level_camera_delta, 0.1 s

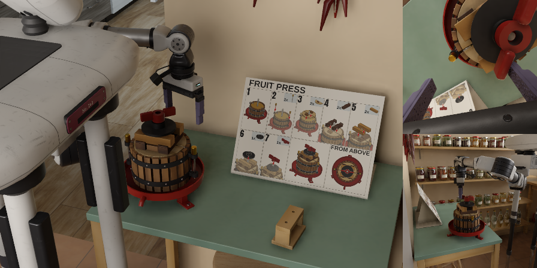R -70 853 1548, 0 100 -1, -75 0 66, 105. Base. Camera 1113, -1 51 86, 100 3 0

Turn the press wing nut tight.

R511500455500494500499 B500500500
